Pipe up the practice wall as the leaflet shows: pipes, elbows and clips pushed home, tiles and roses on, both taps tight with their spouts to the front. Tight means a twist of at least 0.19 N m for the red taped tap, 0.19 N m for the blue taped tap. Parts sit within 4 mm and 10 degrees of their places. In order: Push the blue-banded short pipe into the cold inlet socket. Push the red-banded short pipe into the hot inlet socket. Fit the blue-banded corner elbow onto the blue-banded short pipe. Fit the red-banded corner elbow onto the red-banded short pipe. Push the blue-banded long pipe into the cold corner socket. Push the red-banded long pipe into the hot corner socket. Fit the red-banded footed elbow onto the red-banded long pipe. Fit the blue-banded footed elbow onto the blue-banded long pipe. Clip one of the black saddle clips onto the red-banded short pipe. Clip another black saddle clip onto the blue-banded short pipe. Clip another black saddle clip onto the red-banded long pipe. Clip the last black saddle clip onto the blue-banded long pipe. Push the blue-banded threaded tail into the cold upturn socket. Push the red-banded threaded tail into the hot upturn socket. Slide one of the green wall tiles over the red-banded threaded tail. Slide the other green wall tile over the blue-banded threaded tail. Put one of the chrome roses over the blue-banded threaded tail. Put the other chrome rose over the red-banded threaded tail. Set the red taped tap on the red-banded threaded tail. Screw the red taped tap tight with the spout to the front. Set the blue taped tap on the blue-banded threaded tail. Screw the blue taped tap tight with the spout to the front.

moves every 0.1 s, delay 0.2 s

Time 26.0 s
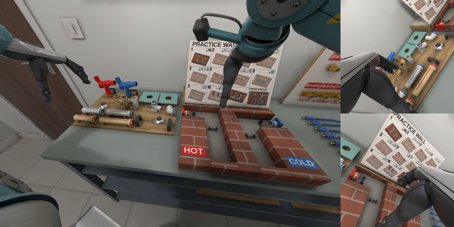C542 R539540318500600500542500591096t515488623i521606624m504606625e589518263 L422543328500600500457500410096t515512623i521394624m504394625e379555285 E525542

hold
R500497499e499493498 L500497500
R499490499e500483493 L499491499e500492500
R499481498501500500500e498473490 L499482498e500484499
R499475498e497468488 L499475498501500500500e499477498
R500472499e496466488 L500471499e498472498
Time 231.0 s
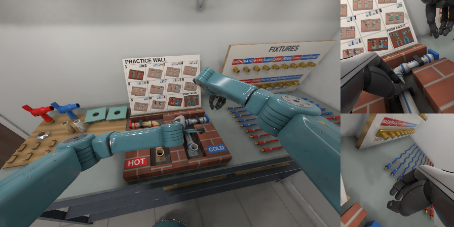C543 R563602372503600499596498528011t516534624i524560625m507560625e573551302 L521611338544588518520510402000t516459624i517449625m506457570e433579293 E500543

L501479500t501501499i500497500m500500503e501489506
L501488500t500506500i499490501m500500505e500492505
L500496500t500506500i499489501m500500505
hold
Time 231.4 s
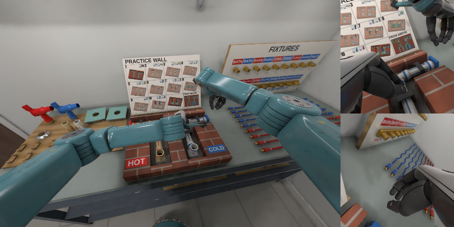C543 R563602372503600499596498528011t516534624i524560625m507560625e573550302 L521603339544588518520510402000t515462624i517450625m506457571e434575294 E500543

Li499495499
hold
hold
hold
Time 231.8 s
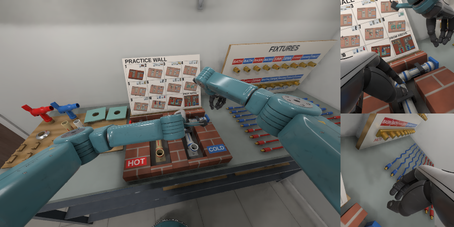C543 R563602372503600499596498528011t516534624i524560625m507560625e573550302 L521602338544588518520510402004t515467625i516440626m506457575e433574295 E500543

L499500500
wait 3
Lt500501500i500497500
Lt500511502i500486502m499499509
Lt500527502i503472502m498486534
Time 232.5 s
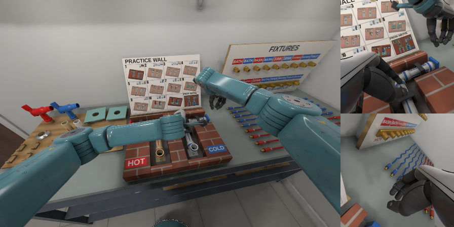C543 R563602372503600499596498528011t516534624i524560625m507560625e573550302 L521603338544588518520510402004t515467625i515440626m506457575e433574295 E500543

Lt500535500i506464500m498458547
Lt500533497i505473498m500446537
Lt500521496i506483496m502455515
Lm502475501
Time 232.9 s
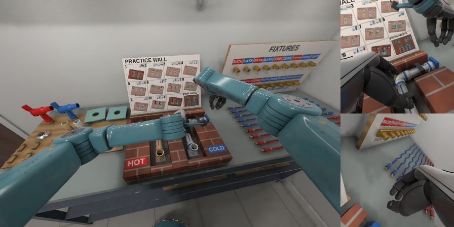C543 R563602372503600499596498528011t516534624i524560625m507560625e573550302 L521603338544588518520510402064t515497626i519405627m504431619e433574295 E500543

Lt500504499m501489499
hold
hold
L497500500i500501501m500501500
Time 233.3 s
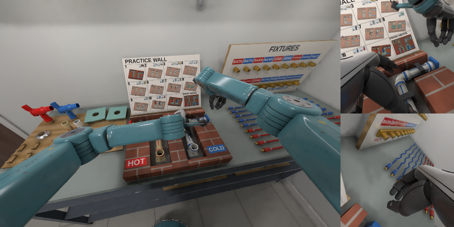C543 R563602372503600499596498528011t516534624i524560625m507560625e573550302 L521603338544588518520510402096t515512623i524395624m506395625e433574295 E500543

L483499501500501502500t500494501i500510501m500507500
L467499503499502503500t500489501i500516501m500512500
L450498504499504505500t500488501i500513500m500512500e454491494
L440498505499505506500t500487500i500511500m500512500e446486490
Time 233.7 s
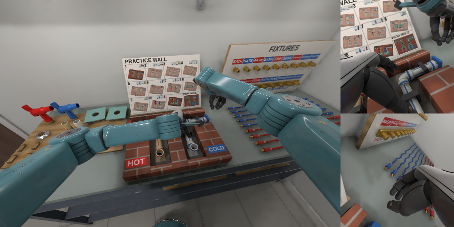C543 R563602372503600499596498528011t516534624i524560625m507560625e573550302 L516602339542589517519510402093t515508624i524402626m506399625e431574295 E500543

L436497505499505507500t500488500i500512500m500512500e444484485
L436497505498505507500t500488500i500512500m500512500e446483480
L436497505498505507500t500488500i500505500m500512500e449481476
L435498505498504507500t500491500i500505500m500505500e453480473
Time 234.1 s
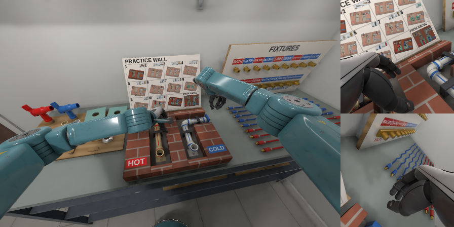C543 R563602372503600499596498528011t516534624i524560625m507560625e573550302 L491601341535593513511510401061t515492624i524418625m506415625e409569290 E500543

L435498504498504506500t500497500m500505500e457480471
L436498505498505506500t500497500e461480469
L436497505498505507500e467481469
L436497505499504507500t500499500e472481469
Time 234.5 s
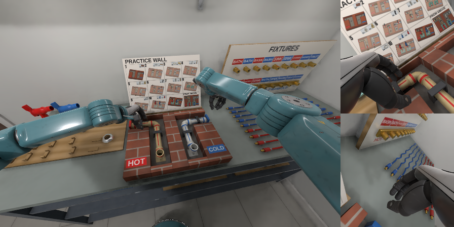C543 R563602372503600499596498528011t516534624i524560625m507560625e573550302 L463601342527596509504508400044t515483624i524425625m506424625e389561279 E500543

L436498505499504507500t500499500
L435498505498505507500
L435497505498505506500
L436497505499505506500
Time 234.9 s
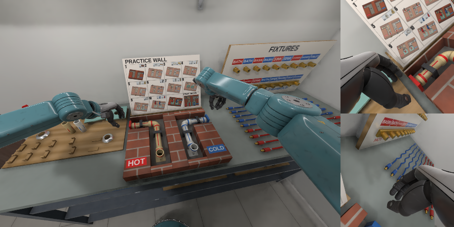C543 R563602372503600499596498528011t516534624i524560625m507560625e573550302 L435600344518598505496506400041t515481624i524425625m506426625e376554266 E500543

L436498505499505507500
L436498505499505507500
L437498504498504507500
L440498504498504507500
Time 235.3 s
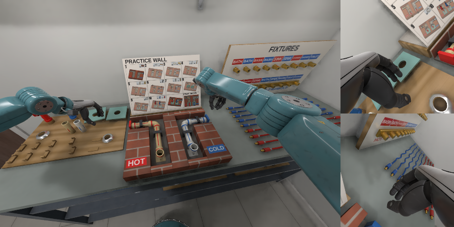C543 R563602372503600499596498528011t516534624i524560625m507560625e573550302 L407599346509600502488503401041t515481624i524425625m506426625e370549256 E500543

L451498503499504506500
L465499502500503504500
L482500501
hold
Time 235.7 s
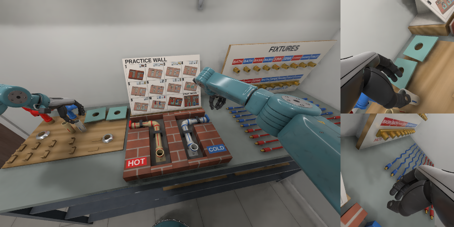C543 R563602372503600499596498528011t516534624i524560625m507560625e573550302 L384598348501600500483500402041t515481624i524425625m506426625e369547253 E500543

L500500500500500501500
L500500500
L500502500
L500511500
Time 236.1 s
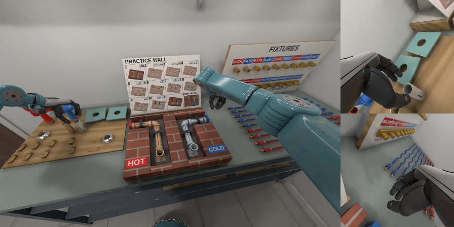C543 R563602372503600499596498528011t516534624i524560625m507560625e573550302 L381598348500600500482500402041t515481624i524425625m506426625e369547253 E500543

L501521500499500501500
L501524500e501503503
L501521500
L500512500
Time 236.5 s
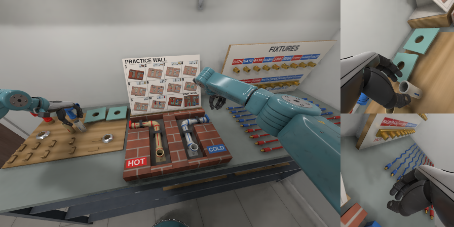C543 R563602372503600499596498528011t516534624i524560625m507560625e573550302 L381604348499600499482499402041t515481624i524425625m506426625e370549253 E500543

hold
hold
Lt500497500i500503500m500503500
Lt500495500i500505500m500505500
Lt500495500i500505500m500505500
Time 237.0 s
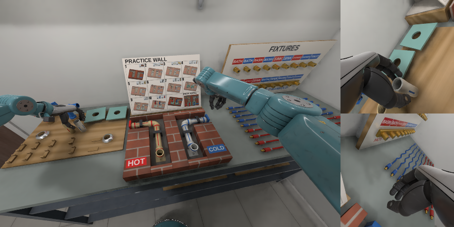C543 R563602372503600499596498528011t516534624i524560625m507560625e573550302 L381608348499600499482499402041t515481624i524425625m506426625e370549254 E500543

Lt500495500i500505500m500505500
Lt500496500i500505500m500505500
Lt500496500i500505500m500505500
Lt500495500i500505500m500505500
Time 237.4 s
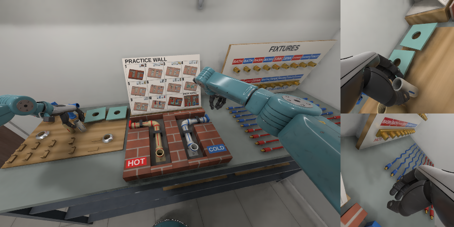C543 R563602372503600499596498528011t516534624i524560625m507560625e573550302 L381608348499600499482499402028t515475625i524432625m506432625e370549254 E500543

Lt500500499i500505500m500505500
Lt500494498i499502499m500502499
Lt501488497i499504499m500504498
Lt502482495i499506498m500505497
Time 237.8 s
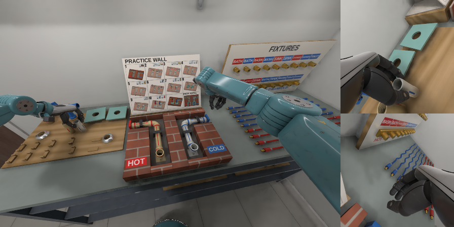C543 R563602372503600499596498528011t516534624i524560625m507560625e573550302 L381608348499600500482499402023t515475625i524436626m506437626e370549254 E500543

Lt501484496m500506497
Li499509497m500508497
hold
Lt501485496
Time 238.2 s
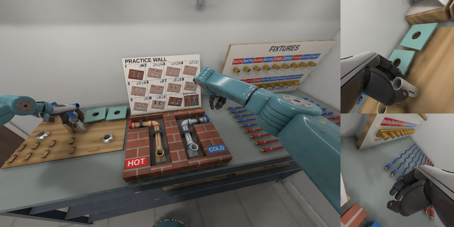C543 R563602372503600499596498528011t516534624i524560625m507560625e573550302 L381608348499600499482499402021t515472624i524435626m506436625e370549254 E500543

L500498500
L500487500
L502476500
L509477498
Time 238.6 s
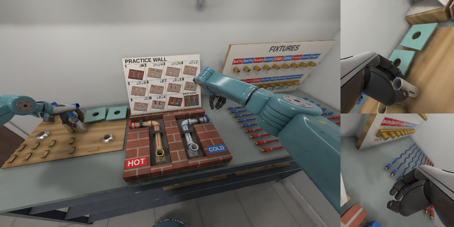C543 R563602372503600499596498528011t516534624i524560625m507560625e573550302 L381607348499600499482499402021t515472624i524436625m506436625e370549254 E500543

L518485496500501500500
L535490492
L550493489500502500500
L560494487500502500500
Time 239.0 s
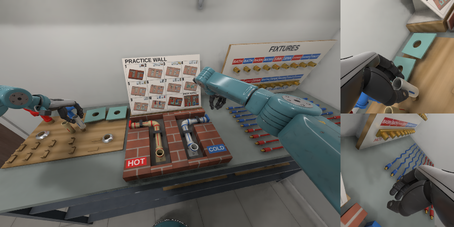C543 R563602372503600499596498528011t516534624i524560625m507560625e573550302 L387599347499600500481499402021t515472624i524436625m506436625e369547253 E500543

L563494486500502500500
L564494485499502499500e506499515
L564494485499502499500e509501520
L564494486500502500500e512505525
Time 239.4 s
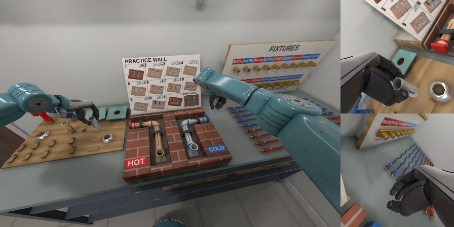C543 R563602372503600499596498528011t516534624i524560625m507560625e573550302 L412596341498600500479500402021t515472624i524436625m506436625e370547254 E500543

L564495486500502500500e516507530
L564495486499503499500
L564495486
L564496486500502500500
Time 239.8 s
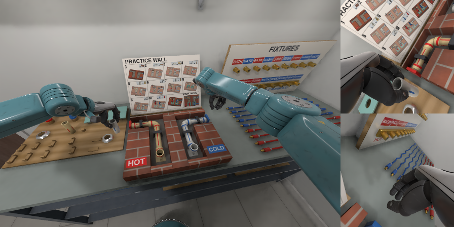C543 R563602372503600499596498528011t516534624i524560625m507560625e573550302 L439594335498600500476499403021t515472624i525436625m506436625e375549265 E500543

L564497486500502500500
L564497485500503500500e544503540
L564497485e549501538
L564497485500502500500e553503534
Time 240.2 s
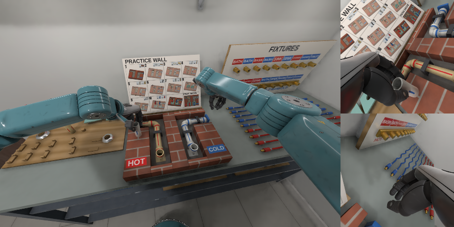C543 R563602372503600499596498528011t516534624i524560625m507560625e573550302 L467592329499600499473499404021t515472624i525436625m506436625e388553281 E500543

L564497486500502499500e558503529
L564497486500502500500e560500525
L564497485500502500500e562499519
L563497485500503500500e562498513
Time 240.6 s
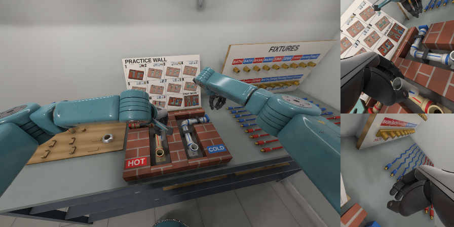C543 R563602372503600499596498528011t516534624i524560625m507560625e573550302 L494591322499600499470499405021t515472624i525436625m506436625e411554296 E500543

L560497486e559497507
L548498489500502499500t502484496e548497502
L534499492
L517499496
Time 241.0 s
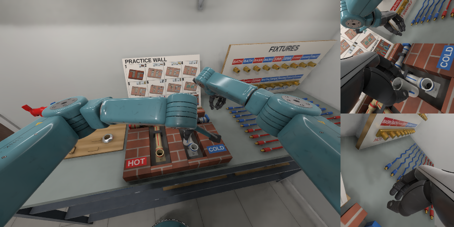C543 R563602372503600499596498528011t516534624i524560625m507560625e573550302 L520590316498600499467498406021t515472624i525436625m506436625e438553302 E500543

L506499499
hold
L500500500
L499501500t502483495
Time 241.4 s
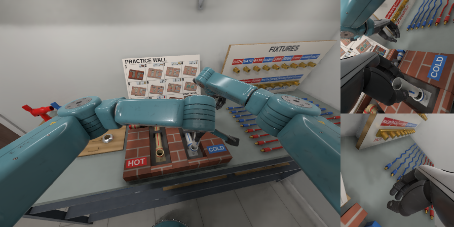C543 R563602372503600499596498528011t516534624i524560625m507560625e573550302 L527590315499600499466499406021t516472624i525436625m506436625e447552302 E500543

L498506499t502482495m500508497
L498510499501500501500i498509498
L499512499
L500512500
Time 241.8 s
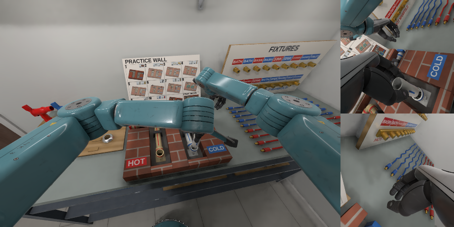C543 R563602372503600499596498528011t516534624i524560625m507560625e573550302 L526591315499600500466499406021t516472624i525436625m507436625e446553302 E500543

L500512500
L499512500
L499513500
L500513500
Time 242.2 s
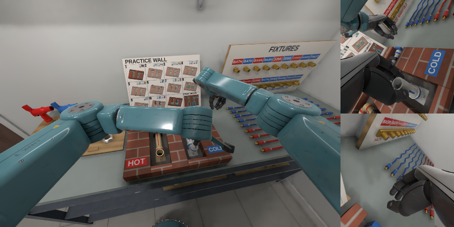C543 R563602372503600499596498528011t516534624i524560625m507560625e573550302 L526596315498600500466499406021t516472624i524436626m507436625e446555302 E500543

L500508500
L500505500
L500500500
L499495500
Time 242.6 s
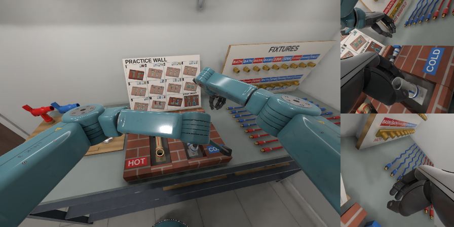C543 R563602372503600499596498528011t516534624i524560625m507560625e573551302 L526599315498600501466500406020t516472624i524436626m507436625e446558301 E500543

L500495500
L500496500
hold
hold
L500499500t501487496i498508497m499507497
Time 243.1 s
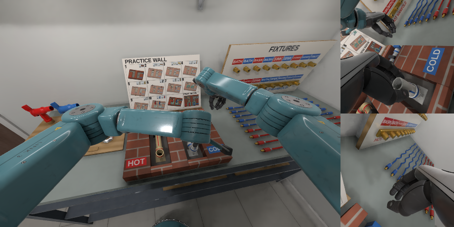C543 R563602372503600499596498528011t516534624i524560625m507560625e573550302 L526598315498600500466499406021t516472624i524436626m507436625e446557301 E500543

L500500500t500495499i499503499m500502499
L500500500t500501500i500499500m500499500
L500498500t500501500i500499500m500498500
L500490500t500501500i500498500m500498500
L500482500t500502500i500498500m500498500e501487503
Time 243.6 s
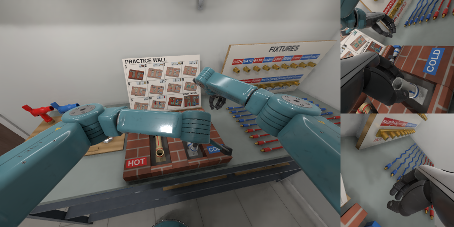C543 R563602372503600499596498528011t516534624i524560625m507560625e573550302 L526599315498600500466500406024t516473625i524435626m506435626e446557301 E500543

L500480500t500505500i500494500m500495500
L500483500t500507500i500493500m500493500
L500490499t500504500
hold
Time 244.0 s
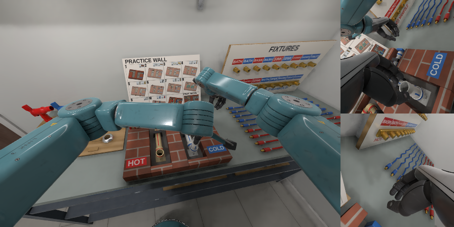C543 R563602372503600499596498528011t516534624i524560625m507560625e573550302 L526591315498600500466500406032t516477625i524430626m506431626e446553302 E500543

hold
Li499500500
L497500501t500501500i499499500m500499500
L484501504
L468502507
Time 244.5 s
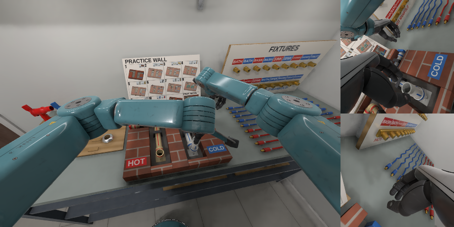C543 R563602372503600499596498528011t516534624i524560625m507560625e573550302 L526590315498600500466499406039t516480625i524426626m506426626e447552302 E500543

L453502509500499500500
L443503511499498500500e443502494
L439504512499498500500e438500488
L438503512500498500500e438500482
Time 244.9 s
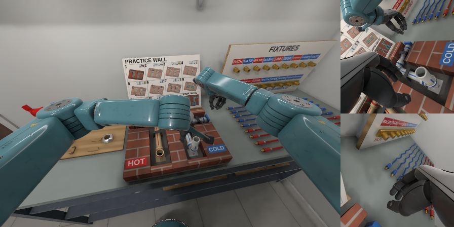C543 R563602372503600499596498528011t516534624i524560625m507560625e573550302 L511590318498600500467500406040t516481625i523425626m506426626e434553302 E500543

L438503512500498500500e440500477
L438504512500498500500e443498472
L438504512499498501500
L438503512499498501500
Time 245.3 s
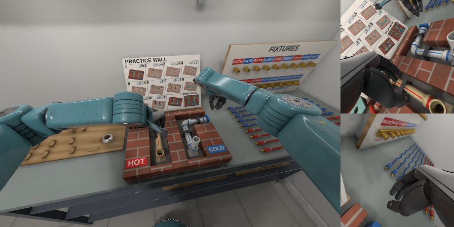C543 R563602372503600499596498528011t516534624i524560625m507560625e573550302 L484592323499600500470500405040t516481625i523425626m506426626e408553295 E500543

L438503512500498500500
L438503512500498500500
L438503512500498500500
L438503512500498500500e471489459
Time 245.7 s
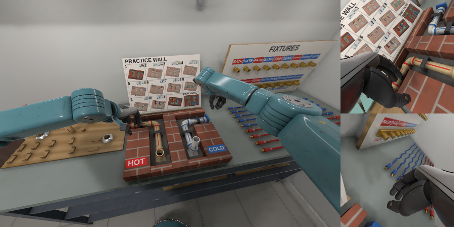C543 R563602372503600499596498528011t516534624i524560625m507560625e573550302 L458593328499600500472499404040t516481625i523425626m506426626e386552279 E500543

L438503512500498500500e477489462
L438503512500497500500e482490466
L438504512
L438503512500498500500
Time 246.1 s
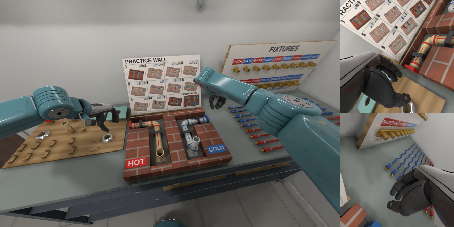C543 R563602372503600499596498528011t516534624i524560625m507560625e573550302 L431595333499600499475499403040t516481625i523425626m506426626e373549262 E500543

L438503512500498500500
L438503512500498500500
L438503512500498500500
L439503512500498500500
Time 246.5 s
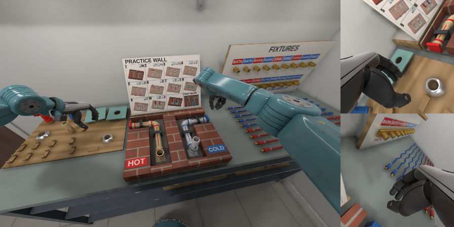C543 R563602372503600499596498528011t516534624i524560625m507560625e573550302 L405596338500600499478499402040t516481625i523425626m506426626e368546251 E500543

L440503512500498501500
L443503511501498501500
L454503509
L467502506
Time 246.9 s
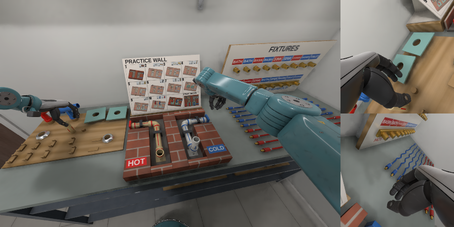C543 R563602372503600499596498528011t516534624i524560625m507560625e573550302 L379597343500600499481499402040t516481625i523425626m506426626e368546249 E500543

L483501503
hold
hold
L501500500500499500500
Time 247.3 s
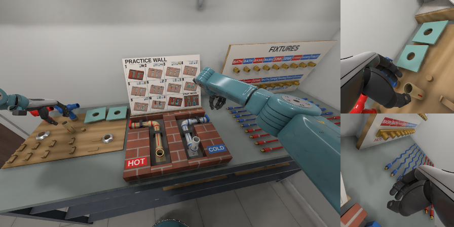C543 R563602372503600499596498528011t516534624i524560625m507560625e573550302 L367598346500600500481500402040t516481625i523425626m506426626e369547251 E500543

hold
hold
L501511500
L501521500
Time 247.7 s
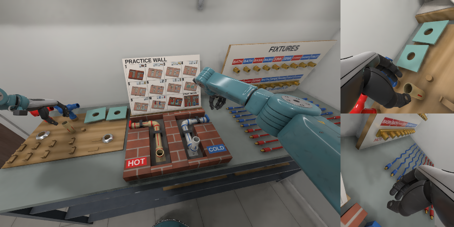C543 R563602372503600499596498528011t516534624i524560625m507560625e573550302 L367598346500600500482500402040t516481625i523425626m506426626e369547251 E500543

L501524500
L501520500e501503501
L500512500e500498502
L500504500e500499501
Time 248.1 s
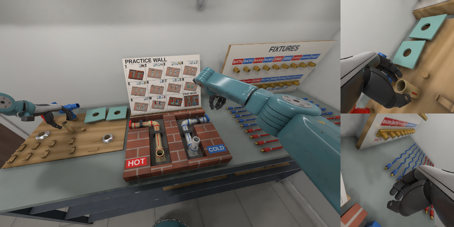C543 R563602372503600499596498528011t516534624i524560625m507560625e573550302 L368606345500600499482499402040t516481625i523425626m506426626e369549252 E500543

hold
Lt500496500i500504500m500503500
Lt500494500i500506500m500506500
Li500507500
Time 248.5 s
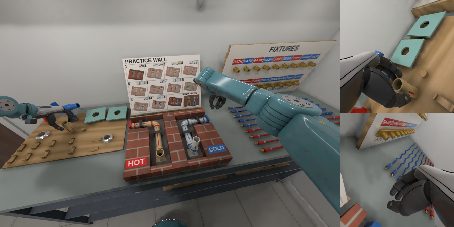C543 R563602372503600499596498528011t516534624i524560625m507560625e573550302 L368608346500600500482500402040t516481625i523425626m506426626e369549252 E500543

Lt499495500i500507500m500506500
Lt499495500i500507500m500506500
Lt500495500i500507500m500506500
Lt500500499i500502499m500506499
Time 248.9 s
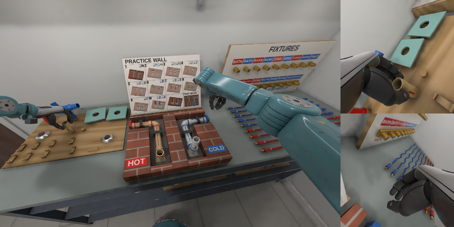C543 R563602372503600499596498528011t516534624i524560625m507560625e573550302 L368608346500600500482500402026t515474625i523434626m506433626e369549252 E500543

Lt501493498i500504498m500503498
Lt501486497i499506498m500504498
Lt502481495i499508498m500505497
hold
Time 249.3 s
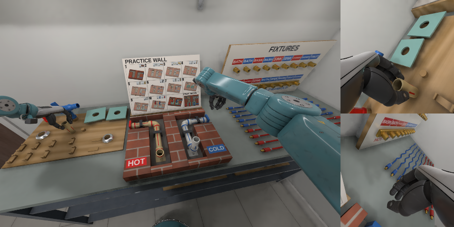C543 R563602372503600499596498528011t516534624i524560625m507560625e573550302 L368608346500600500482500402023t515474624i524437625m506436625e369549252 E500543

L500498500i499510497m499507497
L500487500i498510497m499508497
L501477500
L507477498500501500500
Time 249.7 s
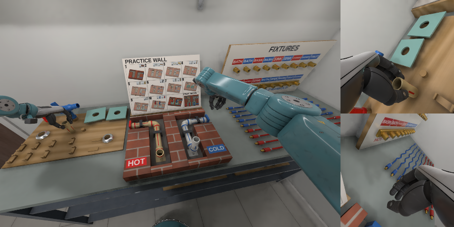C543 R563602372503600499596498528011t516534624i524560625m507560625e573550302 L368607345500600499482499402021t515472624i525436626m506436625e369549252 E500543

L516484495500503500500
L531491491500506500500
L545494487500509500500
L554495483500511500500
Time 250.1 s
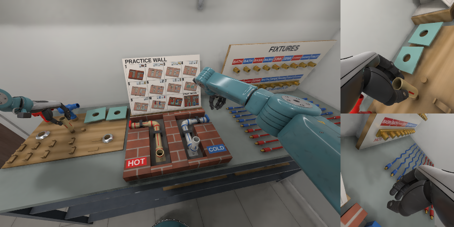C543 R563602372503600499596498528011t516534624i524560625m507560625e573550302 L372599344500600500479500402021t515472624i524436626m506436625e368546250 E500543

L558495482500512500500
L560496482499513500500
L560496482499513499500
L560495482500512499500
